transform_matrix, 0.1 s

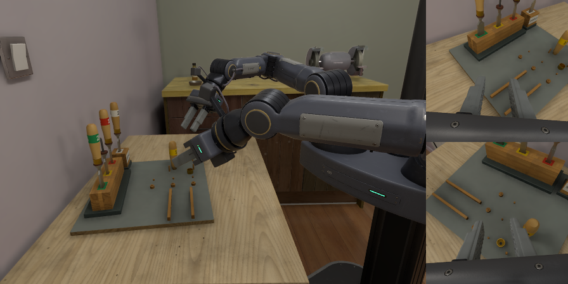R 450 -398 172, 69 17 -70, 24 -97 0, 35. L 594 -139 191, 32 -77 -55, -92 -38 0, 31. Base. Camera 833 378 436, -48 -80 -35, -85 52 -3
right matrix: 0.679 0.241 0.694 0.450 0.168 -0.971 0.173 -0.398 0.715 -0.001 -0.699 0.172; gripper: 0.035
left matrix: 0.207 -0.924 0.321 0.594 -0.507 -0.382 -0.773 -0.139 0.837 -0.003 -0.547 0.191; gripper: 0.031
base: 0.000 0.000 0.000

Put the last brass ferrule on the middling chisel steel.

right matrix: 0.678 0.241 0.695 0.451 0.167 -0.971 0.173 -0.398 0.716 -0.002 -0.698 0.131
left matrix: 0.207 -0.924 0.321 0.594 -0.507 -0.382 -0.773 -0.140 0.837 -0.003 -0.547 0.191
